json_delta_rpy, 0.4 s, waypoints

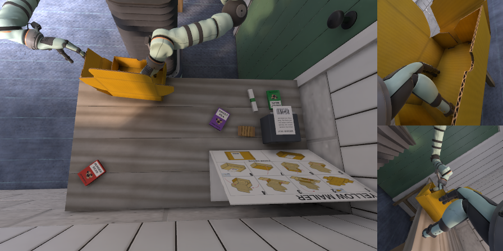R 418 -221 844, 24 47 -85, 5 87 49, 75, tips 13 -5 104, 18 82 106, 4 83 105. L 485 26 773, 3 -2 -100, -76 65 -4, 81, tips 13 11 102, 18 -89 104, 3 -90 105. Base. Camera 813 144 1500, -20 7 -98, 1 100 7

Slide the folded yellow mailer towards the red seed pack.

{"right": {"position": {"x": 36.9, "y": 66.4, "z": 33.8}, "rotation": {"roll": -9.1, "pitch": -11.2, "yaw": -0.1}, "grip": 0.27, "thumb": {"thumb_x": 2.2, "thumb_y": 39.7, "thumb_z": -2.4}, "index": {"index_x": -0.2, "index_y": -22.1, "index_z": 1.1}, "middle": {"middle_x": 0.0, "middle_y": -13.6, "middle_z": 0.0}}, "left": {"position": {"x": -0.1, "y": 0.0, "z": -11.7}, "rotation": {"roll": -0.1, "pitch": 0.3, "yaw": -0.2}, "grip": 0.91, "thumb": {"thumb_x": 1.2, "thumb_y": -5.1, "thumb_z": 1.0}, "index": {"index_x": 0.0, "index_y": -0.2, "index_z": -0.1}, "middle": {"middle_x": 1.2, "middle_y": 1.9, "middle_z": 1.2}}, "base": {"forward": -0.3, "left": 0.0, "turn_left": 0.0}}
